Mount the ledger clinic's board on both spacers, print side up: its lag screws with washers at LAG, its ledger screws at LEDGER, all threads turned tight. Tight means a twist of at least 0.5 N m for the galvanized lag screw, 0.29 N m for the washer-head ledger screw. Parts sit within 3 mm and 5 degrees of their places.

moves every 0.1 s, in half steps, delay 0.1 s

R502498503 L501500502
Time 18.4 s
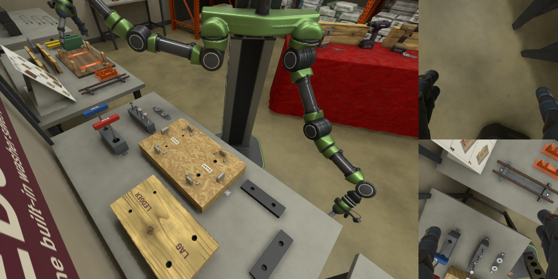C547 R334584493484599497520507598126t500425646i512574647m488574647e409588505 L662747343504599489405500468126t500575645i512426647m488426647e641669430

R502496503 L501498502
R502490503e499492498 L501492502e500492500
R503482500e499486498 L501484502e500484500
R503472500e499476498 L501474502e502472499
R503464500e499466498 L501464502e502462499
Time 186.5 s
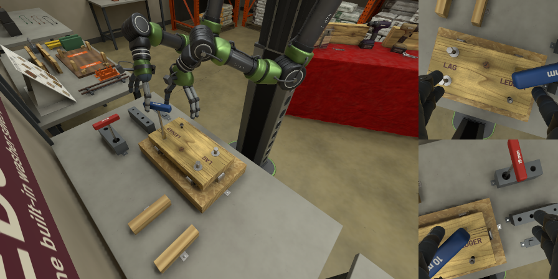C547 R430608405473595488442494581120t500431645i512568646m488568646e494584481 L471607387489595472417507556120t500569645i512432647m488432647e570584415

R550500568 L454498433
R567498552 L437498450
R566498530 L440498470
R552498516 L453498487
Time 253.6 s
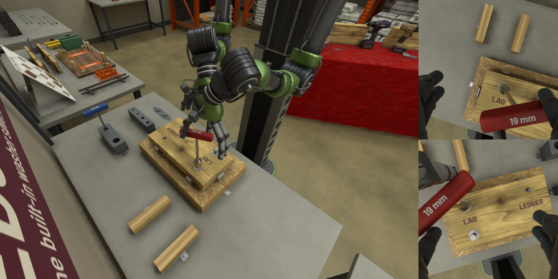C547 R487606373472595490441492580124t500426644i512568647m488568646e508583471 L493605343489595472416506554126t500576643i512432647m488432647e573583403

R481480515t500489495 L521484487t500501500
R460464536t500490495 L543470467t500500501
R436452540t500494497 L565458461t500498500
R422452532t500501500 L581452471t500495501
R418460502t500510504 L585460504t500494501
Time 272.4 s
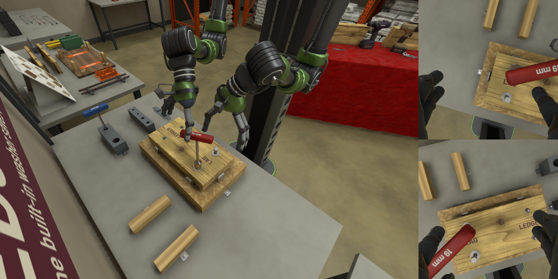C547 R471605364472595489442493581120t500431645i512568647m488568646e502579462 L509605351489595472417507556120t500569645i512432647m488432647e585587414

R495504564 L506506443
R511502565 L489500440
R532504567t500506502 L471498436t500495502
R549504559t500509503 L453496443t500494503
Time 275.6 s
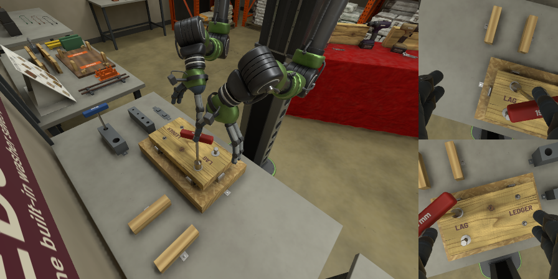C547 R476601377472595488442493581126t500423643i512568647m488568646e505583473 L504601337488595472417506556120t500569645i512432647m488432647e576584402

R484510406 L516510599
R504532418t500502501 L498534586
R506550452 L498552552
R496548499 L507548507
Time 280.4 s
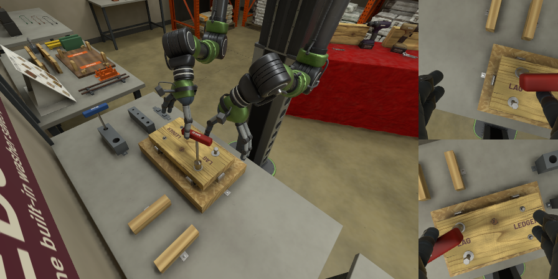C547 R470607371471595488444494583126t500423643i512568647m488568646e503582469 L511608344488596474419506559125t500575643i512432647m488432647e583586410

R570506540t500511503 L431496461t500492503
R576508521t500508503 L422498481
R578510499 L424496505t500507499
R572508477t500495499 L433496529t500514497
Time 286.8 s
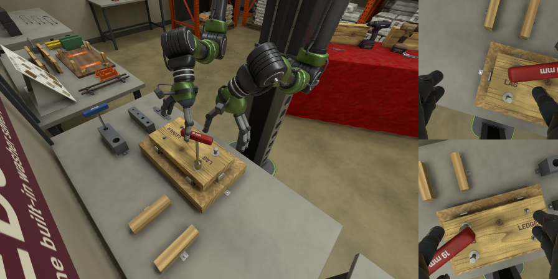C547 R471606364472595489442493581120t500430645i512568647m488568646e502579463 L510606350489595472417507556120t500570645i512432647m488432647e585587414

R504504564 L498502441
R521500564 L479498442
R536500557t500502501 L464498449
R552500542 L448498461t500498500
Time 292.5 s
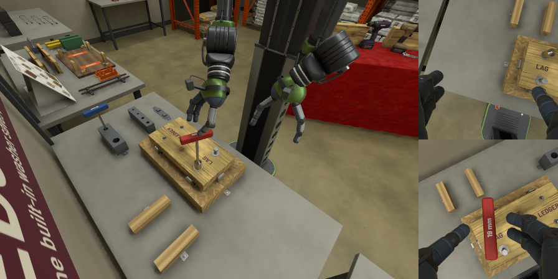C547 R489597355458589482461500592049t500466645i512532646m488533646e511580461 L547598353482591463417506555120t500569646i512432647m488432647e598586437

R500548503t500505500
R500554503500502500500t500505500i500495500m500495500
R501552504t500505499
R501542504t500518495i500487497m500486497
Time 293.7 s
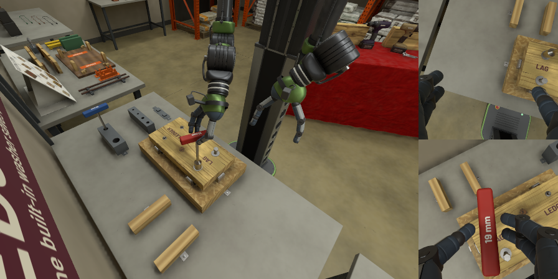C547 R489608355458589483462500592035t500474646i512525647m488525647e511581465 L547598353482591463417506555120t500569646i512432647m488432647e598586437

Rt500503500i500498500m500498500
Rt500506500i500494500m500495500
Rm500495500
Rt500506500i500494500m500495500
Rt500506500i500494500m500495500
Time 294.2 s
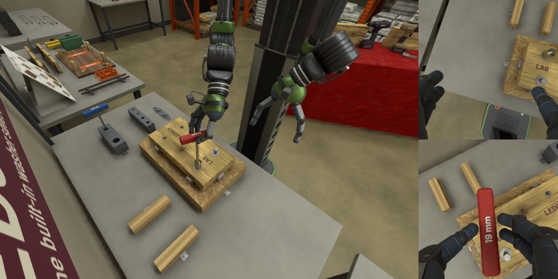C547 R489608355458589483462500592025t500479646i512520647m488521647e511581465 L547598353482591463417506555120t500569646i512432647m488432647e598586437

Rt500506500i500494500m500495500
Rt500501500i500499500m500495500
Rt500503499i500497499m500499500
Rt500507497i500494497m500496498
Rt500511496i500492497m500494498
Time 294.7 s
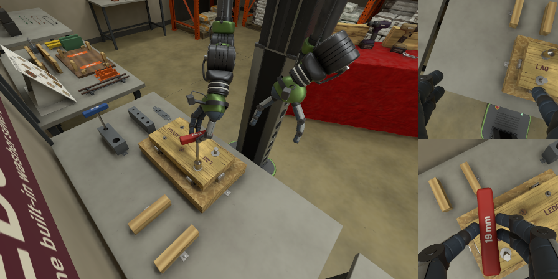C547 R489608355458589483462500592019t500481646i512517647m488518647e511581465 L547598353482591463417506555120t500569646i512432647m488432647e598586437

Rt500512495i500491497m500492497
R500488503t500511496
R500472503
R501446504500498500500
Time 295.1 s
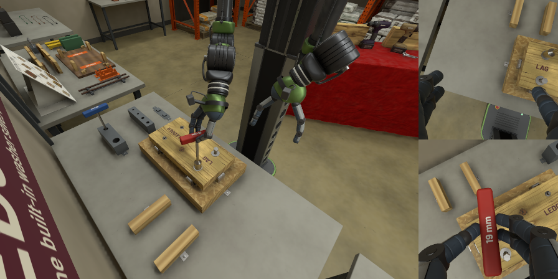C547 R489608355458589483462500592017t500483645i512517647m488518647e511581465 L547598353482591463417506555120t500569646i512432647m488432647e598586437

R504420507500496500500
R517420520500486500500
R531440537500474500500
R543466550500462500500 L501498504
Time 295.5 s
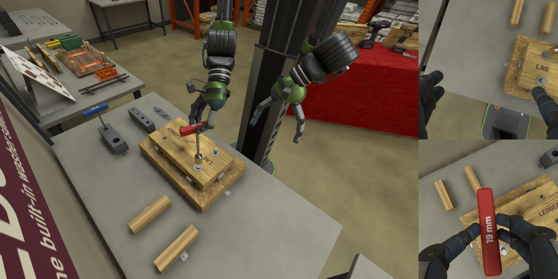C547 R490598356459589481459500591017t500483645i512517647m488518647e511580463 L547598353482591463417506555120t500569646i512432647m488432647e598586437

R547482557500456500500
R550488560500452500500
R550492560500452500500
R550494557500452500500
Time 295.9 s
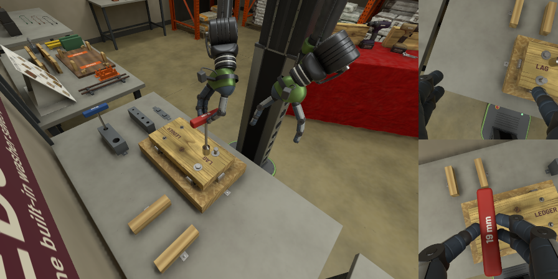C547 R497595364464589473439500579017t500483645i512517647m488518647e511583470 L547598353482591463417506555120t500569646i512432647m488432647e598586437

R547494554500456500500
R539498546500462500500
R529504536500472500500
R518512524500482500500
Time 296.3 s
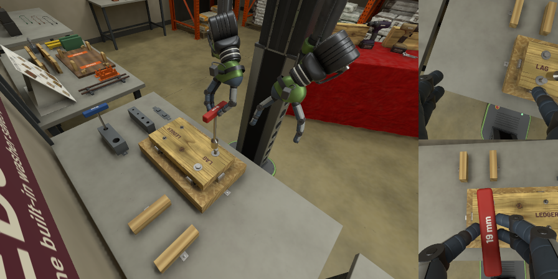C547 R504595372471589465423500563017t500483645i512517647m488518647e512585478 L547598353482591463417506555120t500569646i512432647m488432647e598586437

R510518513
R504516507
hold
hold
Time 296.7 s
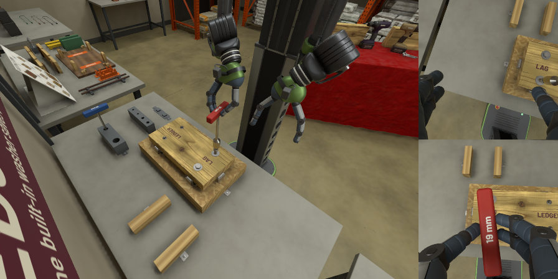C547 R506597374473589463419499559017t500483645i512517647m488518647e512586482 L547598353482591463417506555120t500569646i512432647m488432647e598586437

hold
hold
R501508504500502500500
R500516506500506500500
R500520506
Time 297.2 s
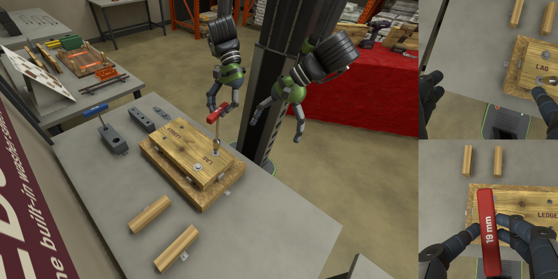C547 R506598374473589463419500559017t500483645i512517647m488518647e512586482 L547598353482591463417506555120t500569646i512432647m488432647e598586437

R499518504
R499516504
R500514503
R501510504
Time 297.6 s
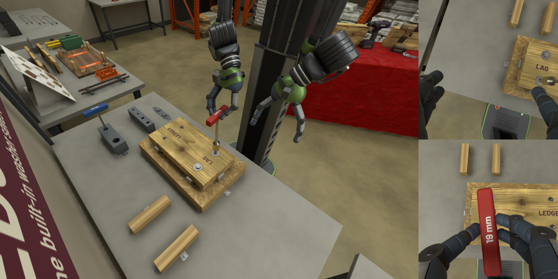C547 R505601374472589464421499561017t500483645i512517647m488518647e512586484 L547598353482591463417506555120t500569646i512432647m488432647e598586437

hold
hold
hold
hold
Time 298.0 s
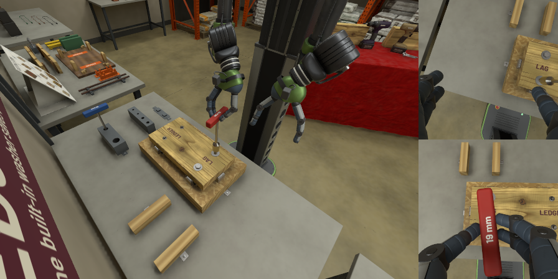C547 R505603374472589464421499561017t500483645i512517647m488518647e512586484 L547598353482591463417506555120t500569646i512432647m488432647e598586437

R501508501
R501516501
R500516503
hold
hold
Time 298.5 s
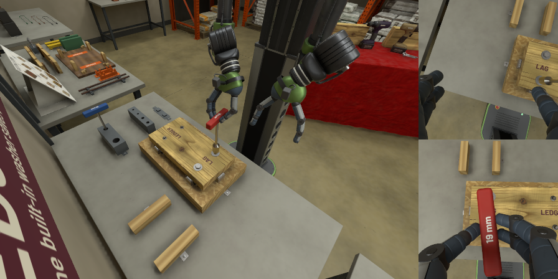C547 R505605374472589464421499561017t500483645i512517647m488518647e512586485 L547598353482591463417506555120t500569646i512432647m488432647e598586437

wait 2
Rt500505499i500495499m500496499
Rt500499500i500499500m500499500
Rt500499500i500501500m500502500
R501494501t500498500i500503500m500503500
R501480501t500497500i500504500m500504500
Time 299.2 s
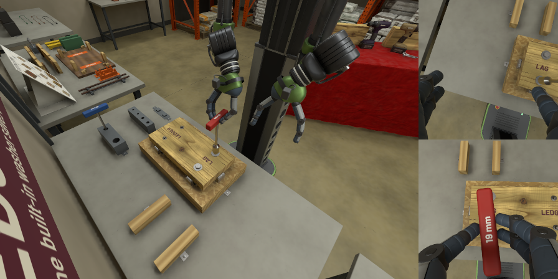C547 R505605374472589464421500561020t500481646i512518647m488518647e512586485 L547598353482591463417506555120t500569646i512432647m488432647e598586437

R500462506501502499500t500492500i500508500m500508500 L497498503
R490450521504508499500t500485499i500515499m500515499 L483498503501500499500
R481448541507516496500t500478499i500521499m500521499 L463496505504502496500
R470460563513526493500t500474500i500526500m500526500 L433494506509502494500
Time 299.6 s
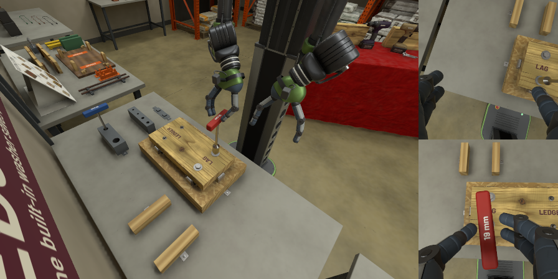C547 R505601375472589465421499562035t500474646i512526647m488526647e512586484 L547598353482591463417506555120t500569646i512432647m488432647e598586436

R461476580517532492500t500473500i500527500m500528500 L409492508510502493500
R454488590521536490500t500472500i500528500m500528500 L390490510511500492500
R454498593521536490500i500520499 L382492511513500490500
R460518579517530492500 L401512510510500493500
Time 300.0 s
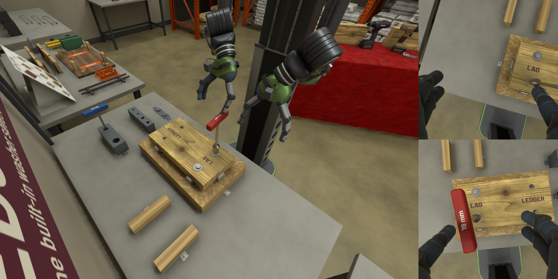C547 R500596385471593476431497572098t500442646i512557648m488558647e512586486 L535597354485593467417507556120t500569646i512432647m488432647e596587427

R472538558513522493500i500504499 L428532509509500494500
R485550534507514496500 L459546507
R498548518 L480544505
R517534509 L479532504
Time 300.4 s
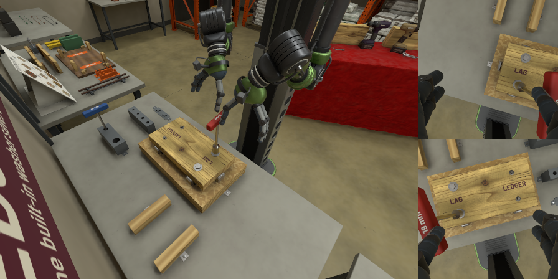C547 R494601395473595487441494581120t500431646i512568647m488568647e512587492 L522601355490595472418507556120t500569646i512432647m488432647e591587419

R534518500 L467518507
R544508491 L455508514
R548502481 L452502522
R546500469 L454500533
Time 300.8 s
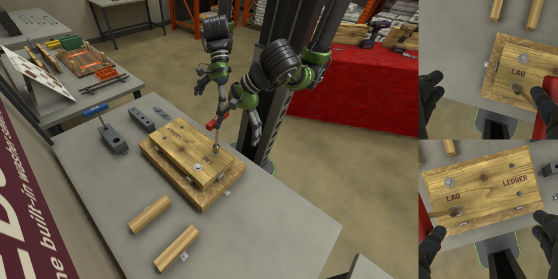C547 R498605396472595488443493582116t500435647i512568647m488568647e513587494 L518605355490596472418508556116t500565647i512432647m488432647e590587419

R543500461t500490497 L460500542t500511497
R531500466t500487496 L473502538t500515495
Rt500482495 L483502528500502500500t500519494
Rt500478493 Lt500522493
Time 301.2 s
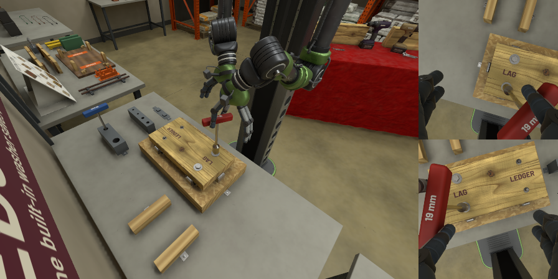C547 R503605392473596489443493582106t500445649i512568647m488568647e513587491 L512604359489595472417507555107t500556649i512432647m488432647e590587418

R506498492t500475492 Lt500524492
Rt500474491 Lt500523492
Rt500475491 Lt500521492
R503494494t500476491 Lt500517493
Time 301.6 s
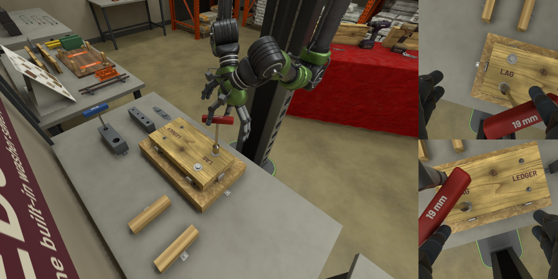C547 R504606391473596489442493581113t500437647i512568647m488568647e513587490 L511605360489595472417506555118t500568646i512432647m488432647e590587419

Rt500478491 L501500513
Lt500510495
Lt500508496
Rt500486494 Lt500505497
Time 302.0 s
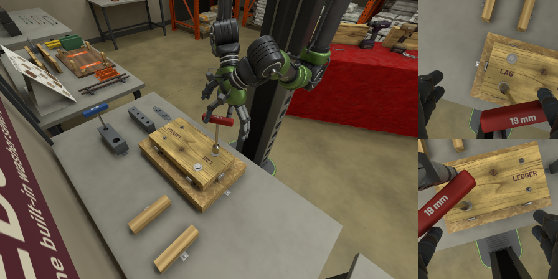C547 R505606391473596489442492581124t500427644i512568647m488568647e513587489 L511605361489595472417507555126t500576643i512432647m488432647e590587419

Rt500488495 Lt500504498
R493490501t500489496 L507496501t500503499
R477478522t500491496 L526482480t500502499
R456464538t500493497 L546468464t500501500
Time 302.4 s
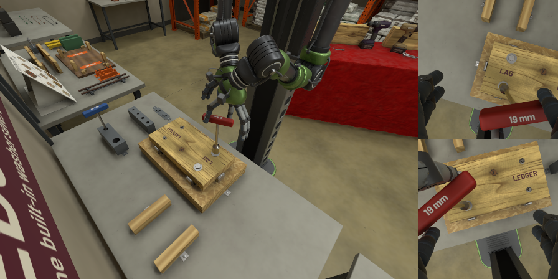C547 R504606391473596489441492581126t500424643i512568647m488568647e513587489 L511605361489595472417507555126t500576643i512432647m488432647e590587419

R433452540t500497498 L568454461t500498501
R422452529t500507503 L581452477t500494503
R421462496t500511505 L583462508t500493503
R434478461t500511504 L572478545
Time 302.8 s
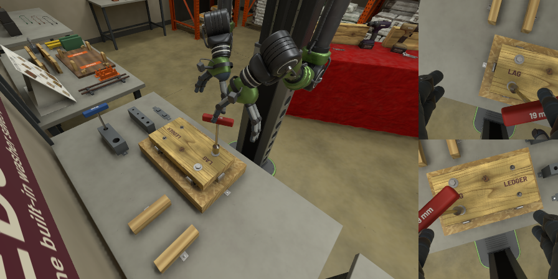C547 R496600395473596488442494581126t500419641i512568647m488568647e512587491 L519599356489595472418506556126t500575643i512432647m488432647e590587418

R463498422 L539498582
R491516405t500504501 L510518599t500498500
R504540426 L498542578t500499500
R503552466 L501552538
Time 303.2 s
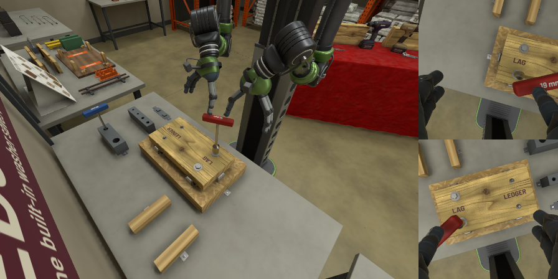C547 R488598387473596488442494582121t500430645i512568647m488568647e510586481 L527598364489595472418507556121t500570645i512432647m488432647e597587426

R493544510 L511544494
R487526541 L515526466
R489510558 L510512448
R502504565 L498502441
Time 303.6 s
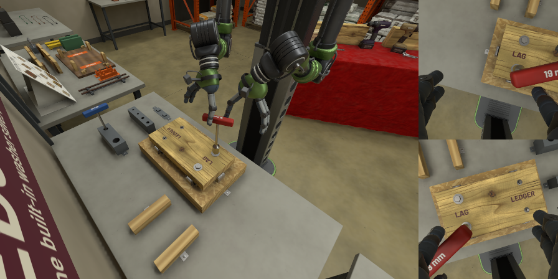C547 R488605384473596489443493582120t500431645i512568647m488568647e510586482 L528605367489595472418507556120t500569645i512432647m488432647e601586431

R522504565 L481500438
R540504564t500508503 L462498439t500494502
R557504553t500510504 L445498450
R567506538t500510503 L433500465t500494502
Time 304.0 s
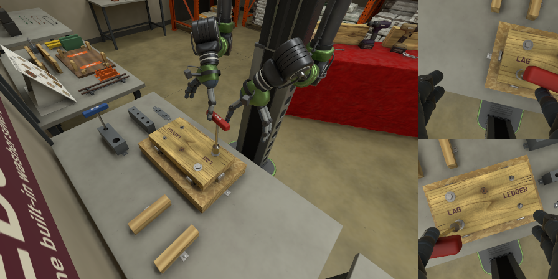C547 R489605391472595488445495584126t500425643i512568647m488568647e511587489 L527605360488596474420506560123t500572644i512432647m488432647e596587425

R573506515t500506502 L427498488t500501500
R574504492 L429498513t500507499
R567502471t500494499 L439498532t500512497
R557502461t500489497 L450500543t500516496
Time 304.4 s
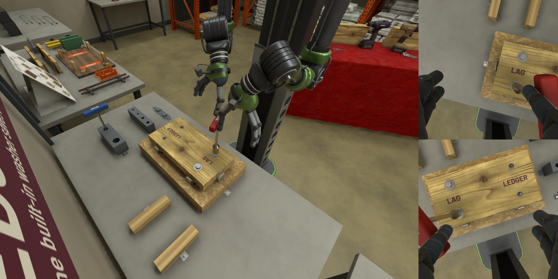C547 R497605395473595488445495583108t500443649i512568647m488568647e513587494 L517605356489596473419507558107t500556649i512432647m488432647e590587419

R540502466t500484496 L466500539t500520495
Rt500481495 Lt500523494
Rt500476493 Lt500524492
Rt500473492 Lt500525491
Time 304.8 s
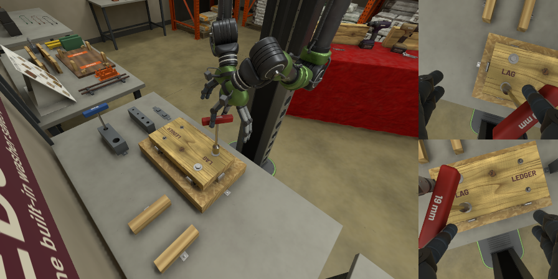C547 R504606391473596489443493582104t500447649i512568647m488568647e513587490 L512605360489595472417506556109t500558649i512432647m488432647e590587419

Rt500472491 Lt500523490
Rt500473490 Lt500521491
R503494494t500475490
Rt500477490 Lt500513494
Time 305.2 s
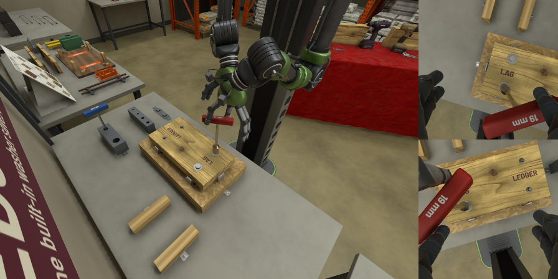C547 R504606391473596489442493581116t500435647i512568647m488568647e513587490 L511605360489595472416507555123t500573644i512432647m488432647e590587419

Rt500480491 L500500511t500509496
Lt500506497
Rt500487494 Lt500504498
Rt500489495 Lt500502499
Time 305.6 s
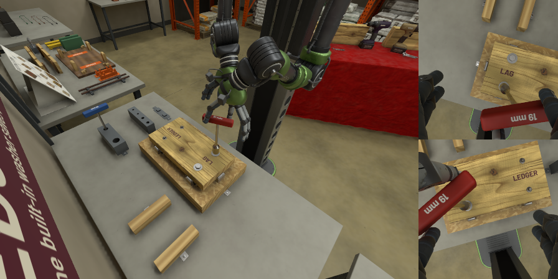C547 R505606391473596489441492581126t500425643i512568647m488568647e513587489 L511605361489595472416507555126t500578642i512432647m488432647e590587419

R497492497t500490496 L503498506t500501499
R483482514t500492497 L519488487t500499500
R463466534t500493497 L539474468t500499500
R437454542t500497499 L564458462t500498501
R420452533t500504502 L581452471t500496502
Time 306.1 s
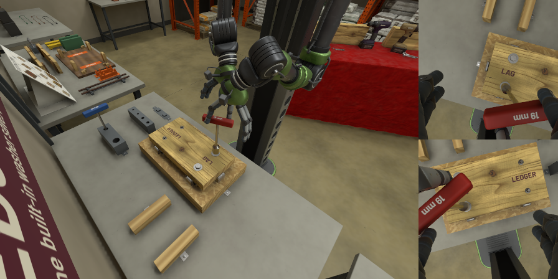C547 R503604392473596489441493581126t500419641i512568647m488568647e513587490 L513604359489595472417507555126t500576643i512432647m488432647e590587419

R418460502t500510504 L585458504t500494502
R424472465t500511504 L576472540t500495502
R458490426 L543492578
R493510404 L507510602
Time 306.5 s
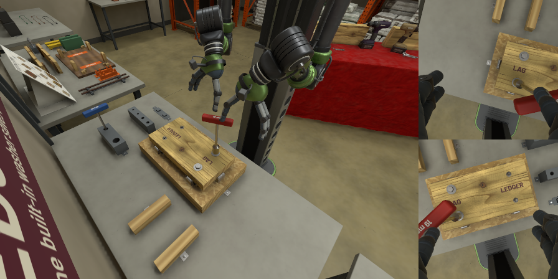C547 R491598394473596488442494581125t500426644i512568647m488568647e511587488 L525598357488595472418507556121t500571645i512432647m488432647e592587421

R512534418t500502501 L491534585
R512552452 L494552551
R497548497 L508548506
R484532532 L520532475
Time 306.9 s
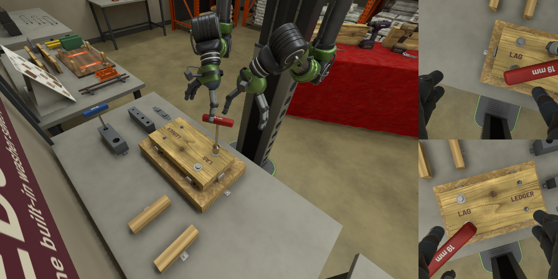C547 R490602381473596489443493582121t500430645i512568647m488568647e509585478 L526601370489595472418507556120t500569645i512432647m488432647e601586429

R482514556 L519514454
R489504566 L509504441
R509502567 L491502439
R529504567t500506502 L472498435t500495502
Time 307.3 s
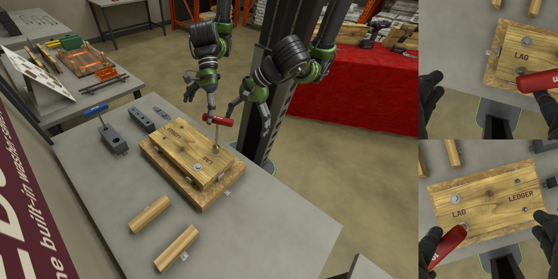C547 R487605386473595487443494582125t500426644i512568647m488568647e510586484 L528606365489596473418507557124t500573644i512432647m488432647e600586430

R550504560t500509503 L453498443
R566504547t500510503 L437498455t500493502
R573506526t500508502 L427500477t500497501
R575506502 L425500501t500504499
